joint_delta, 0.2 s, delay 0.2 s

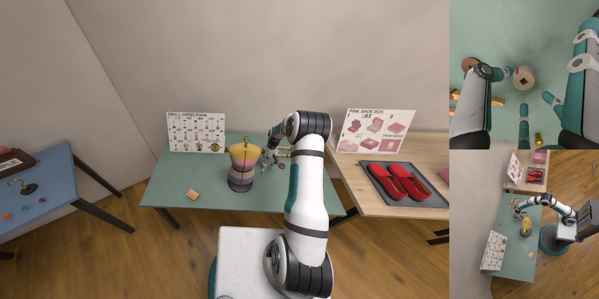R joints 7 52 88 0 40 -57, 649 -68 70, 0 0 -100, 65 76 0, 72, tips 0 -44 147, 112 -36 130, 26 36 147, -26 36 146, -113 -37 129. Torso joints 674. Base. Camera 21 190 897, 65 3 -76, 5 -100 0

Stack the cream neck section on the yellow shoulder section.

R500527489499485508501t500500499i502499498m500500499r500501500l500500500
